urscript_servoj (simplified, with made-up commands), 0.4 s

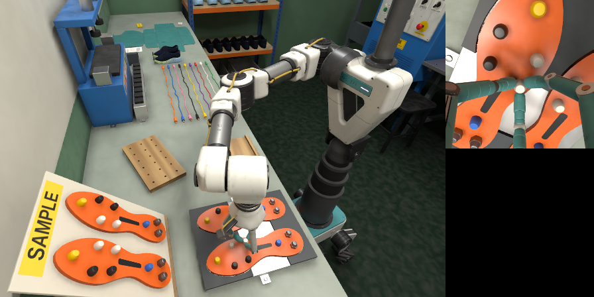R joints 93 -6 -84 53 -93 98 -20, 561 182 878, -9 -4 -100, -18 -98 5, 11, tips 0 -12 199, 11 6 199, -11 6 199. Torso joints 276. Base. Camera 777 452 1529, -34 -66 -67, -90 44 2
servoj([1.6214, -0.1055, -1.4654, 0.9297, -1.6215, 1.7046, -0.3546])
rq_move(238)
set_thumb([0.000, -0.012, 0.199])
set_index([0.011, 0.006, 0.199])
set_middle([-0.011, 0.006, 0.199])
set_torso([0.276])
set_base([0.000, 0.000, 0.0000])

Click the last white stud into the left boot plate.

rq_move(231)
set_thumb([0.000, -0.015, 0.199])
set_index([0.013, 0.008, 0.199])
set_middle([-0.013, 0.008, 0.199])
set_base([0.000, 0.000, 0.0001])
